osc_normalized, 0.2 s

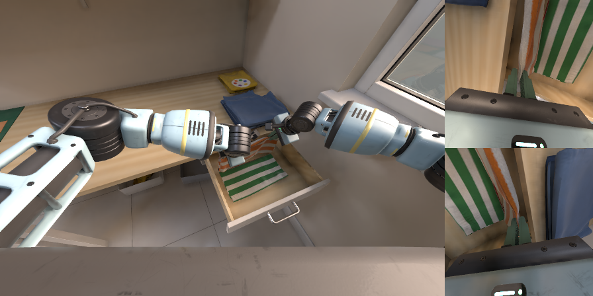R 633 -217 825, 43 18 -89, 82 33 46, 4. L 542 -25 822, 46 8 -89, -83 -32 -45, 9. Base. Head 0 52. Camera 190 0 1303, 62 0 -78, 0 -100 0

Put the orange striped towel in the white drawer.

[0.025, -0.019, -0.072, 0.014, -0.007, 0.000, 0.88, 0.027, -0.014, -0.072, -0.003, -0.008, -0.001, 0.89, 0.000, 0.000, 0.000, 0.000, 0.000]
